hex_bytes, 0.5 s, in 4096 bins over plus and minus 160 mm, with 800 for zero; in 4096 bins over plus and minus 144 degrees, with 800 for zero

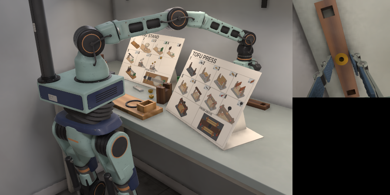R 430 585 1426, 0 100 1, -73 1 -68, 43. Base. Camera 612, -2 37 93, 100 5 0

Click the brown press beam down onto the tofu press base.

7DA80C5FF800800800C2A800800800
